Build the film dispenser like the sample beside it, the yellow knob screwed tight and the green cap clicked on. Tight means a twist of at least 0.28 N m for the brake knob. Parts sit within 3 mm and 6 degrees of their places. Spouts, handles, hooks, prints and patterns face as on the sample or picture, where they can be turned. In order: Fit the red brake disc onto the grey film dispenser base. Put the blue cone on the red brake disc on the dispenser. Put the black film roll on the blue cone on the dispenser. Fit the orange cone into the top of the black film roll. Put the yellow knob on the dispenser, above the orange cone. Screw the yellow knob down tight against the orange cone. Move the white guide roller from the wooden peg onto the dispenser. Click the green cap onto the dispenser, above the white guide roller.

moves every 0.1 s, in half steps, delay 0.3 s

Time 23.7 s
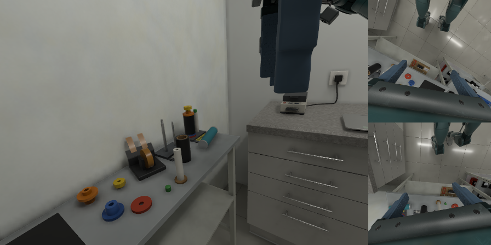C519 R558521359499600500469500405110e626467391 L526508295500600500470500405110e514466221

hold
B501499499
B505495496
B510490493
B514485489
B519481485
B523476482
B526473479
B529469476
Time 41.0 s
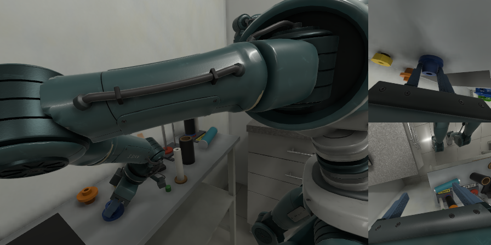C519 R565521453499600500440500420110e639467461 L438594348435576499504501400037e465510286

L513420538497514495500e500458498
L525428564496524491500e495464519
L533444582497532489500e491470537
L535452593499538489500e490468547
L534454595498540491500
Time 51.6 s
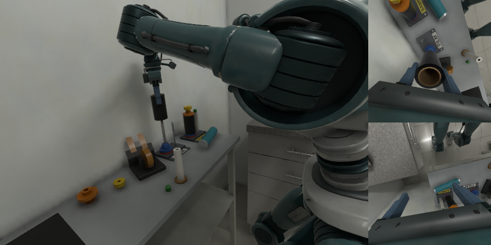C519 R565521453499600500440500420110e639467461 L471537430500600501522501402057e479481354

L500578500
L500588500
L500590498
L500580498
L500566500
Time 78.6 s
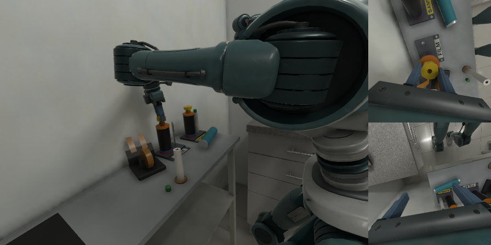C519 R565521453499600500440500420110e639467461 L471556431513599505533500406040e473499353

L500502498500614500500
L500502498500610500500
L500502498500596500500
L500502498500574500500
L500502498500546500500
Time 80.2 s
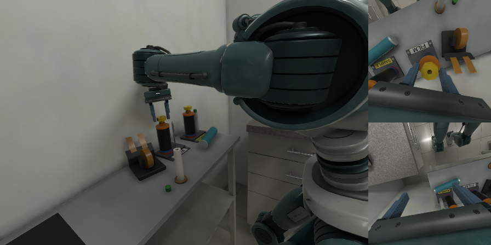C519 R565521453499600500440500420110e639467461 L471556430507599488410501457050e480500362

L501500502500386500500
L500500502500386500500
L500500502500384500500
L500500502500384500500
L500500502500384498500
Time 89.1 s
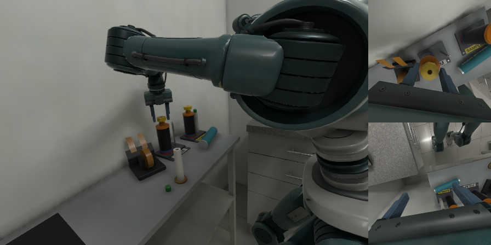C519 R565521453500600500440500420110e639467461 L471556431496599514594499534050e472491348

L500500498500384500500
L500500498500386500500
L500500498500386498500
L500500498500384498500
L500500498498384500500
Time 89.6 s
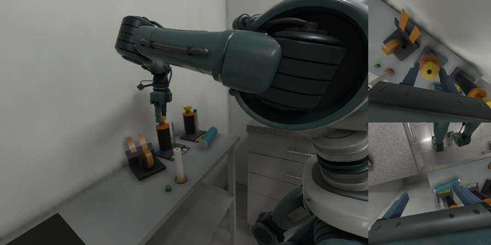C519 R565521453500600500440500420110e639467461 L471556431486599501505499600050e478486356

L502500499498386500500
L502502499500386500500
L500502498500388500500e515504516
L500500500500408500500
L502498500500434500484
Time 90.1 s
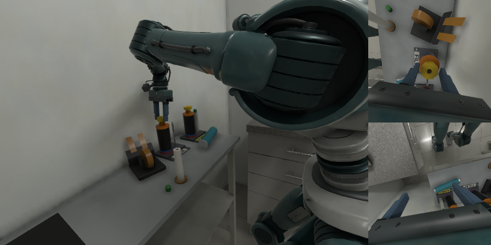C519 R565521453500600500440500420110e639467461 L471556430493599488415500553050e483488363

L502500499500466500500
L500500500
hold
L500500500500500500500
L500500500500500500492
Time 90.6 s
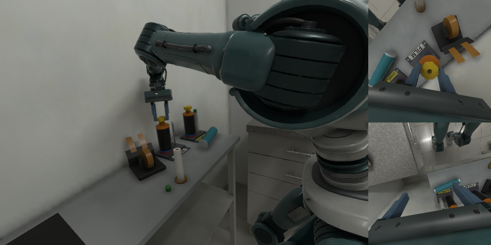C519 R565521453500600500440500420110e639466461 L471556430500599486400500504041e485488365

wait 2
L500500500500524500500
L498500500500550500500
L498502500500580500500
L498502501500600500500
L498502501500612500500
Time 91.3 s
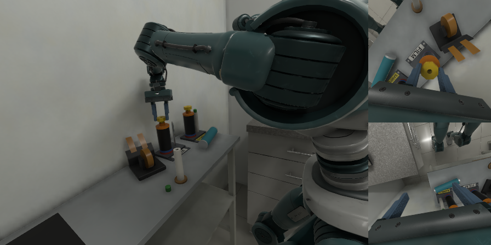C519 R565521453499600500440500420110e639466461 L471557430498599486401500516041e485488364

L498502501500614500500
L498502501500614500500
L498502501500612500500
L499502504500612500500
L499502504500614500500
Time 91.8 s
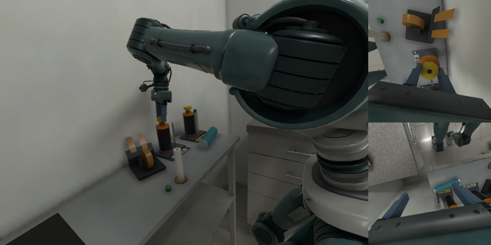C519 R565521453499600500440500420110e639466461 L471557430488599494456500590041e482487360

L499502504500614500500
L499502504502612500500
L499502504502614500500e481514477
L501502504502614500500
L501502504502614500500
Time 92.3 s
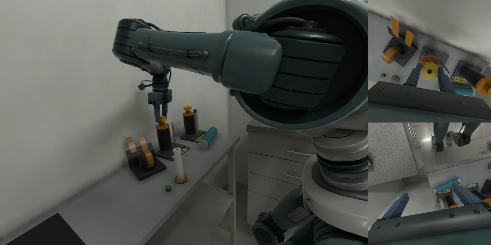C519 R565521453499600500440500420110e639467461 L471557431490599509564499576041e474489351

L501502502502614500500
L501502502502612500500
L501502502502614500500
L501502502502614500500
L501502502502612500500
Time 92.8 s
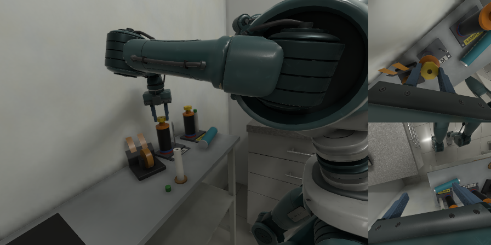C519 R565521453499600500440500420110e639467461 L471557431502599514600499492041e471493348

L502502500502612500500
L502502500502614500500
L502502500502614500500
L500502500502614500500
L500502500502614500500
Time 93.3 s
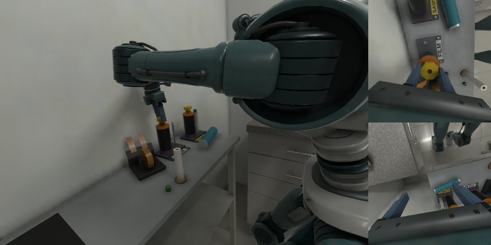C519 R565521453499600500440500420110e639467461 L471557431514599505533500406041e473500353

L500502500502614500500
L500502500502614500500
L498502500502610500500
L498502500502596500500
L498502500502576500500
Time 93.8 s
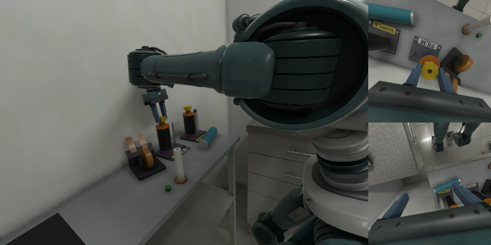C519 R565521453500600500440500420110e639467461 L471557430511599491434500425041e479501361

L500502500500546500500
L500502500500522500510
L500502500500508500500
hold
hold
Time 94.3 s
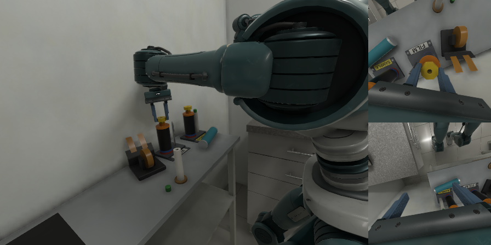C519 R565521453500600500440500420110e639467461 L471557430504599487404500473041e480501363

L500498500
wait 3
L500500500502478500500e497492497
L500500500502452500500
L500500500500424500500
L502500500500404498500
L501500502500396498500
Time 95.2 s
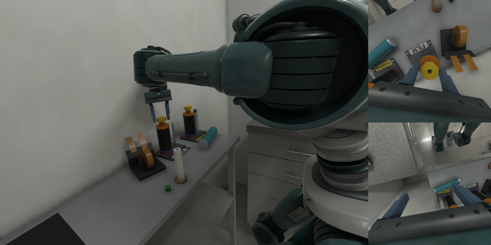C519 R565521453499600500440500420110e639467461 L471557430505599488407500464051e480500362

L501500502500394500500
L502500500500392500500
L501498502500392498500
L500498502500392498500
L500500502500394500500
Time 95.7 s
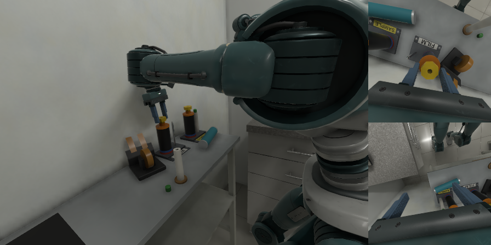C519 R565521453499600500440500420110e639467461 L472557431513599496471501404051e476500357

L500500502500392500500e486482474
L500500502500392498500
L498500501500392498500
L498500500500392500500
L498500500500392500500
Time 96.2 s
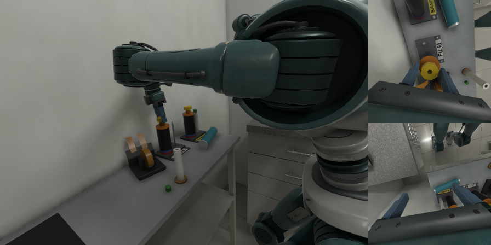C519 R565521453499600500440500420110e639467461 L472557431512599508556500417051e472498351

L498500501500396498500
L498500501500414498500e507476504
L500500500500440500495
L500498500500468500500
L500500500500488500495
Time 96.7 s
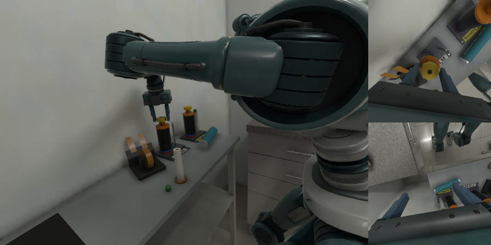C519 R565521453499600500440500420110e639467461 L471557431500599515600499502051e471493348

hold
L500500500500500500495
hold
L500500500500500500495
hold
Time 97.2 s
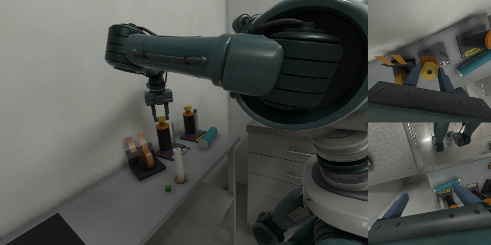C519 R565521453500600500440500420110e639467461 L471556431496599514595499531041e472490349

hold
L500502500500522500500
L502502500500546500500
L502502500500572500500
L502502499500592500500
L502502499500600502500
L500502498500602502500
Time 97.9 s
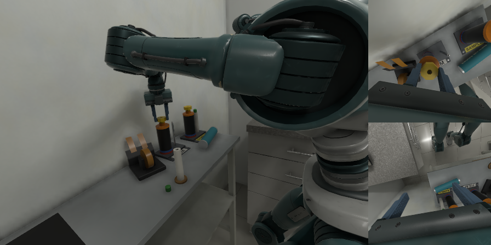C519 R565521453499600500440500420110e639467461 L471556431499599515600499509041e471493348

L500502498500604502500
L500502498500604502500
L500502498501602502500
L499502498501602502500
L498502500501594502500
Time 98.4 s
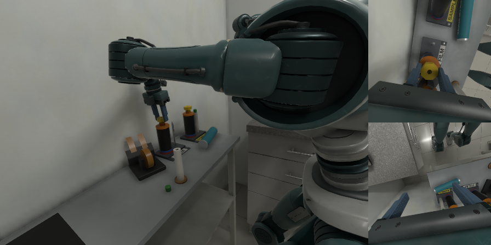C519 R565521453499600500440500420110e639467461 L472556431511599511573500432041e472497350

L498502500501584502500
L498502500501572502500
L498502500502560500500
L498502501502548500500
L500502502501536502500
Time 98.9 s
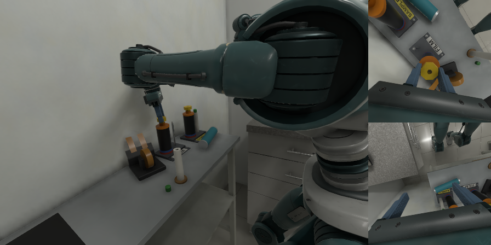C519 R565521453499600500440500420110e639467461 L472557430515599499489500401041e476501357

L502502500501526502500
L502502500500516500500
L500502500500510500500
hold
hold
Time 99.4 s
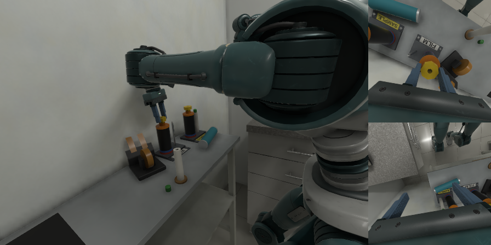C519 R565521453499600500440500420110e639467461 L471557430513599495460501408041e477501359

L500502500500504500510
L500502500500504500509
hold
hold
hold
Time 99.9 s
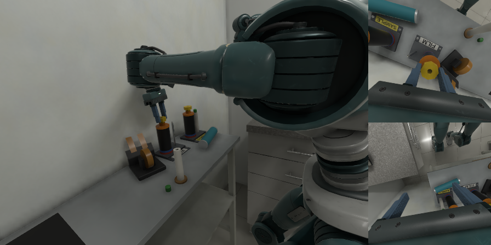C519 R565521453499600500440500420110e639467461 L471557430513599495458501409047e477501359

hold
L518490492500500500497
L539480477
L554476449501498502500e464470439
L556484423503496505500
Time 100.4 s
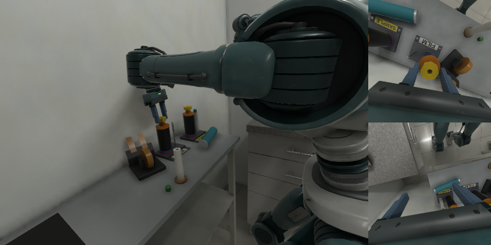C519 R565521453500600500440500420110e639467461 L473556430513599494457501410047e477501358

L545500402503494505500
L528514394502492507500
L519524389502490507500
L515528388502490507500
L511528391502490507500
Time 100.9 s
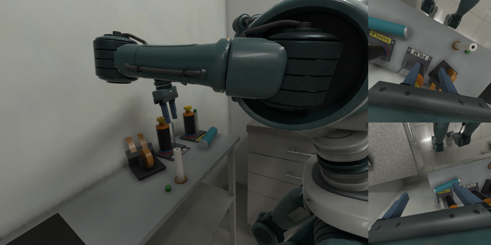C519 R565521453499600500440500420110e639467461 L485554412509600497460501408047e468495342

L509526399502490507500
L508522419500492506500e496500431
L507514446499496504500
L504506474500498502500
hold
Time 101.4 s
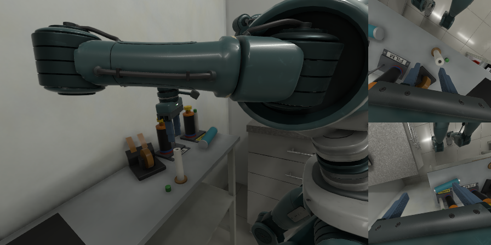C519 R565521453499600500440500420110e639467461 L488561383502600501468501405047e462496315

hold
hold
hold
L498516500500500500490
L498532500
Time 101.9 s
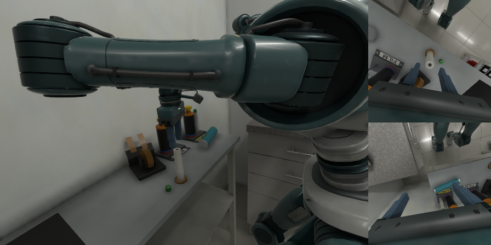C519 R565521453499600500440500420110e639467461 L489562379500600501470501405047e462496308

L498544500
L500548502
L500540500
L500526500
L500512500
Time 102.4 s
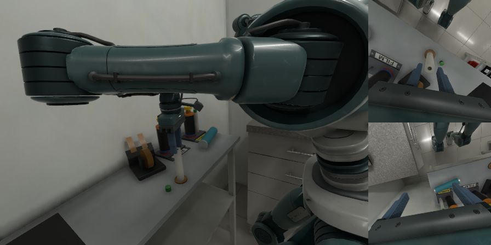C519 R565521453500600500440500420110e639467461 L489570379500600501470501405037e461500309

hold
hold
L500500500500500500483
hold
hold
hold
